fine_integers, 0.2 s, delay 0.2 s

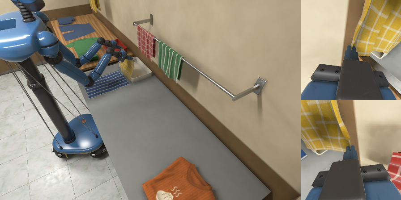R 693 -63 258, 84 0 -55, 55 0 84, 3. L 693 177 258, 84 0 -54, -54 0 -84, 3. Base. Camera 129 -1434 1133, 35 62 -70, 87 -50 -1
69346,-6267,25787,16188,16222,8773,283,69346,17684,25785,-16185,16183,-8832,264,0,0,0

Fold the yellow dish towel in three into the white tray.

73397,-6053,23876,16257,16318,8658,460,73464,17782,23968,-16225,16292,-8646,0,-15,4,0
